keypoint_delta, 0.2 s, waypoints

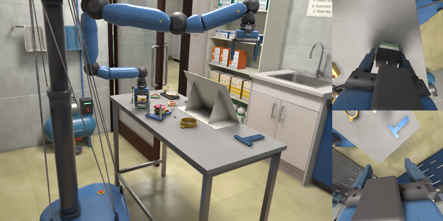R 362 196 1286, 0 100 0, 100 0 -5, 94. L -142 621 1813, 0 100 0, -100 0 10, 68. Base. Camera 648, 1 34 94, 100 -4 0

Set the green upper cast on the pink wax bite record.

R500500500 L500494500510501499491500501 B500500500
